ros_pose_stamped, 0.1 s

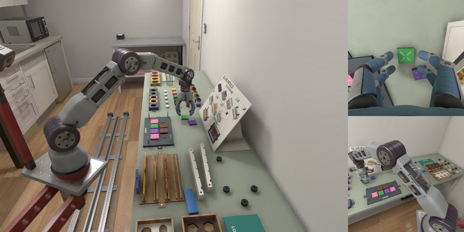R 903 -369 44, 0 0 -100, 34 -94 0, 52, tips 18 -34 146, 18 34 146, -18 34 146, -18 -34 147. Base. Camera -228 -739 708, 80 32 -50, 36 -93 -1
pose: {position: {x: 0.9025, y: -0.3693, z: 0.0442}, orientation: {x: 0.985, y: 0.175, z: -0.003, w: 0.001}}
gripper: {position: 0.0518}
thumb: {thumb_x: 0.0183, thumb_y: -0.0340, thumb_z: 0.1462}
index: {index_x: 0.0184, index_y: 0.0338, index_z: 0.1462}
middle: {middle_x: -0.0184, middle_y: 0.0341, middle_z: 0.1461}
ring: {ring_x: -0.0184, ring_y: -0.0335, ring_z: 0.1470}
base: {forward: 0.0000, left: 0.0000, turn_left: 0.000}

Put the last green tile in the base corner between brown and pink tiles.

pose: {position: {x: 0.9025, y: -0.3693, z: 0.0327}, orientation: {x: 0.985, y: 0.175, z: -0.003, w: 0.001}}
gripper: {position: 0.0517}
thumb: {thumb_x: 0.0183, thumb_y: -0.0338, thumb_z: 0.1463}
index: {index_x: 0.0184, index_y: 0.0335, index_z: 0.1462}
middle: {middle_x: -0.0184, middle_y: 0.0343, middle_z: 0.1462}
ring: {ring_x: -0.0184, ring_y: -0.0335, ring_z: 0.1471}
base: {forward: 0.0001, left: 0.0001, turn_left: 0.000}
